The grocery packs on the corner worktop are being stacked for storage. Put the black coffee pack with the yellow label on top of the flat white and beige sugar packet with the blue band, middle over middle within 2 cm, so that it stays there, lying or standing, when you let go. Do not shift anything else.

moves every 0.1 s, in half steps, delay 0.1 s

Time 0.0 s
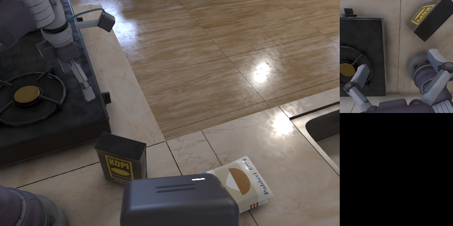C551 R458592341507600501562497422092e435553301

hold
R493510505501508502500
R482524515500520506500
R470548524499538509500
R461570532499556509500
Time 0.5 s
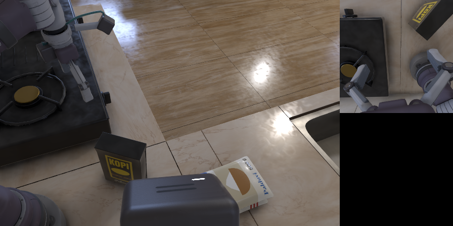C551 R456594343505600501558498419092e435553301

R461584527498570501500
R470588516498576490500e449502519
R488582496497576474500e443500508
R509574478495574459500
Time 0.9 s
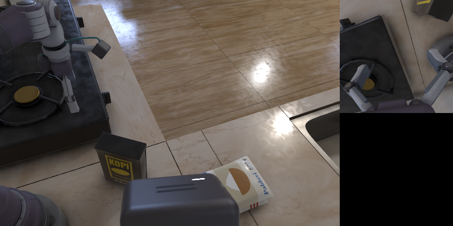C551 R451607347504600498526497403092e430554305

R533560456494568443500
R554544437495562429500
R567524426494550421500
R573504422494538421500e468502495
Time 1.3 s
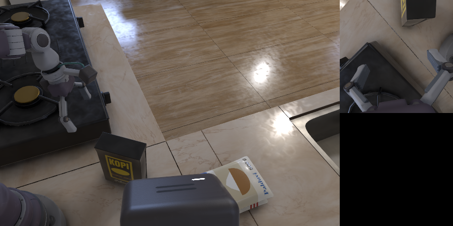C551 R455616340530595489487493401092e422554306

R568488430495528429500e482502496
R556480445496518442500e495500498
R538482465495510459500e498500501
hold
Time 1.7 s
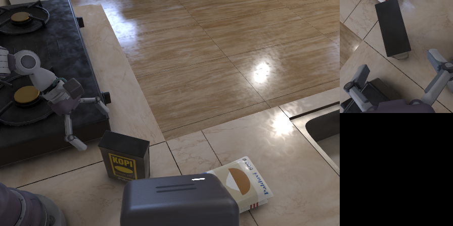C551 R466615330559578481470499404092e418555305

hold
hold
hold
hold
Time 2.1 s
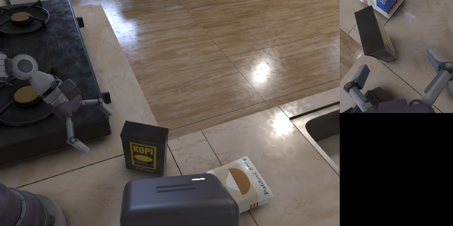C551 R467614328565573479469500405092e418555305

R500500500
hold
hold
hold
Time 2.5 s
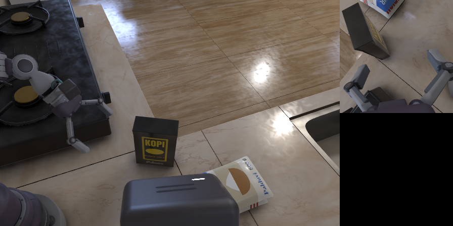C551 R467614328565573479469500405092e418555305

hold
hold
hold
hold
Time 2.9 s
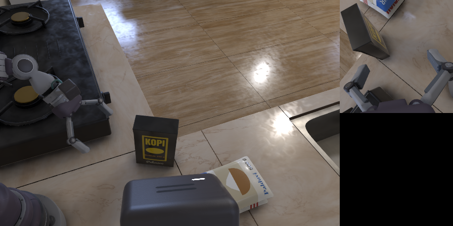C551 R467614328564573479469500405092e418555305

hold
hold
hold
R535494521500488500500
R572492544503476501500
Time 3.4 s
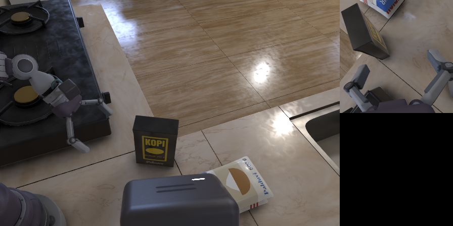C551 R467614328564573479469500405092e418555305

R602496562502464499500
R612506565502462499486
R601526548501470497500
R586544526500482500476
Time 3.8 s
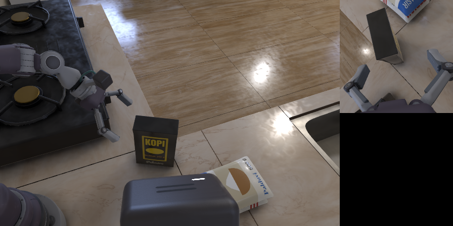C551 R481614337567574490485500401092e421557311

R571556508
R561560499500496500473
R550552496
R537540497
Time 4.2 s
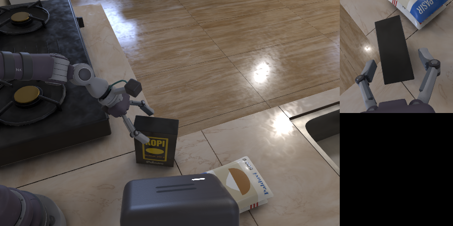C551 R493622339567574493491500400066e427562318

R523526498
hold
hold
R500502500502500499481
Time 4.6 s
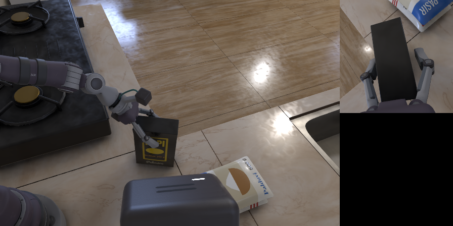C551 R497627339567574494491500400060e430566322

R500500500
hold
hold
hold
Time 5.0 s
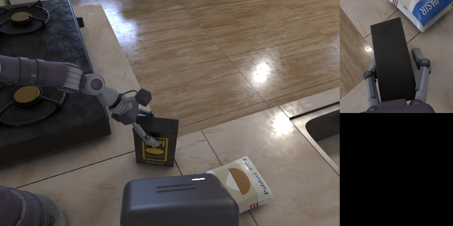C551 R497627339568573494491501400049e430566322

hold
R500498500
R500484500500500500495
R500466500
R502436499
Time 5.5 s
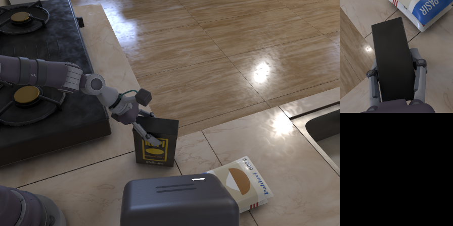C551 R497626339567574494491500400045e430565321

R506412498
R512394493500500500500
R519390489
R526406484
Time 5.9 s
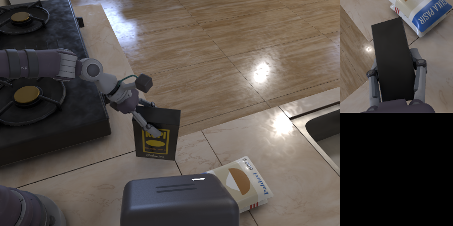C551 R497615338567574494491500400045e429561317

R530426483
R524454485
hold
hold
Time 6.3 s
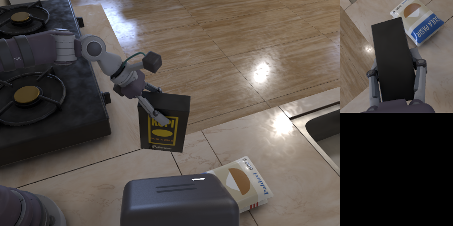C551 R501602336567574494491500400045e430558313

hold
hold
R518498491
R539496479
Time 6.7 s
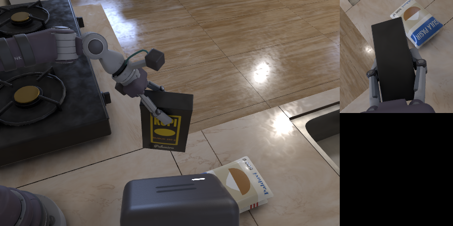C551 R502601335567574494491500400045e431558313

R569494462
R592492449
R607492439
R616494434
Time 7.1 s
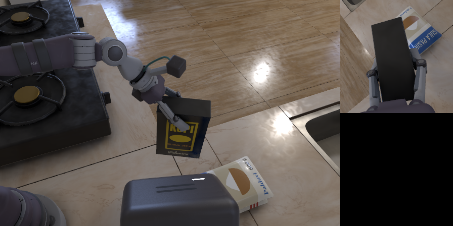C551 R512600330567574494491500400045e436559313

R618498433
R618502433
R609510438
R594516444
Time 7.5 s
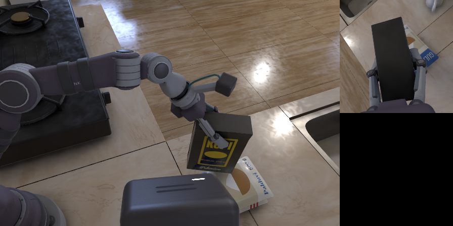C551 R531600320567574494491500400045e451565311

R569522457
R546524470
R523518483
hold
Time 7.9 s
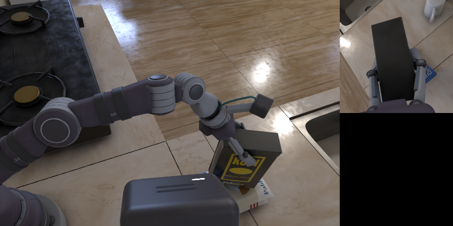C551 R542604314567574494491500400045e464574304

R503504497
hold
hold
hold
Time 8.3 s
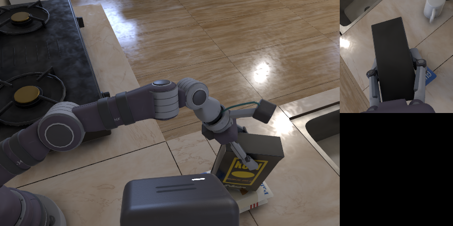C551 R542605313567574494491500400045e465576303

hold
R501504502
R501508502
R501510502
R500510500
R500510500
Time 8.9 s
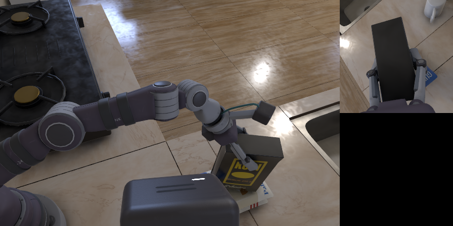C551 R543606313567574494491500400045e465576303

R500510500
R500498500
hold
hold
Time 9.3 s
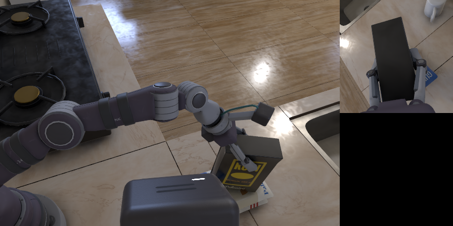C551 R542607313567574494491500400045e465576304

hold
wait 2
R500500500500500500517
hold
hold
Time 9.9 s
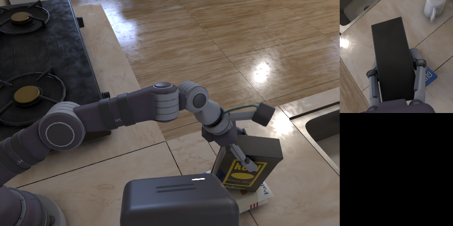C551 R543606313567574494491500400045e465576304

hold
hold
hold
R498500501500500500530
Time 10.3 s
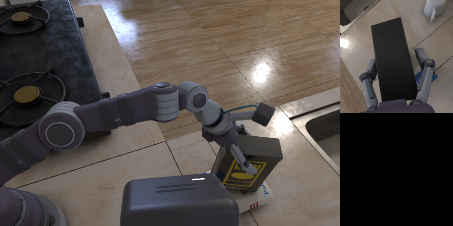C551 R543606313567574494491500400062e465576304

R490492502
R479478501
R461454504
R445430506
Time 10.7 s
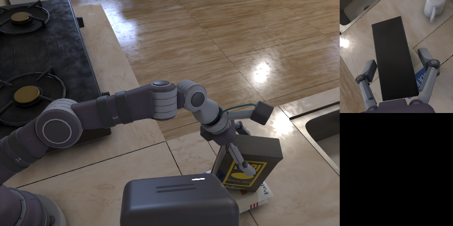C551 R541605313567574494491500400074e464574304

R438418506
R442420504
R456440503
R475464501
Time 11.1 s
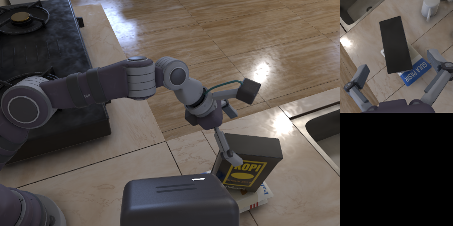C551 R533594314568573494491500400092e456565306

R487484500
hold
hold
hold
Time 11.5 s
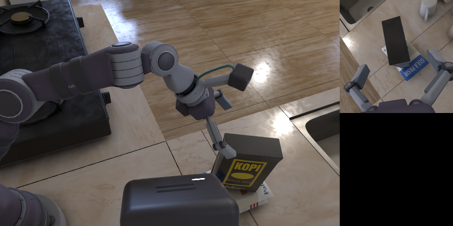C551 R530590314567574494491500400092e453563305

hold
hold
hold
hold
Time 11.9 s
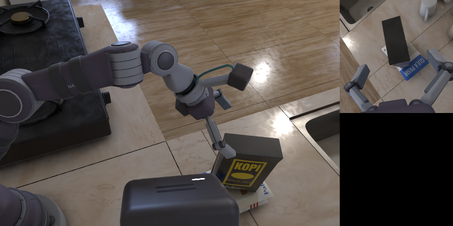C551 R530590314567574494491500400092e453563305

hold
hold
hold
hold
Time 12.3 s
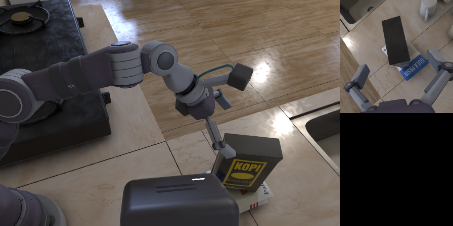C551 R530590314567574494491500400092e453563305

done
